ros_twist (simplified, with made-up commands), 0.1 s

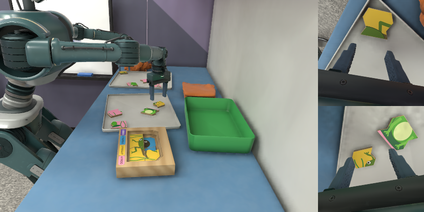R 520 66 68, 0 0 -100, -89 -46 0, 66. L 390 635 49, 0 0 -100, 98 18 0, 56. Base. Camera 308 -970 498, 19 89 -42, 98 -19 3

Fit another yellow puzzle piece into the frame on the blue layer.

right_twist: {linear: {x: 0.000, y: 0.000, z: 0.000}, angular: {x: 0.00, y: 0.00, z: 0.00}}
right_gripper: {position: 0.066}
left_twist: {linear: {x: 0.000, y: 0.000, z: 0.000}, angular: {x: 0.00, y: 0.00, z: 0.00}}
left_gripper: {position: 0.056}
cmd_vel: {linear: {x: 0.025, y: 0.087}, angular: {z: 0.06}}
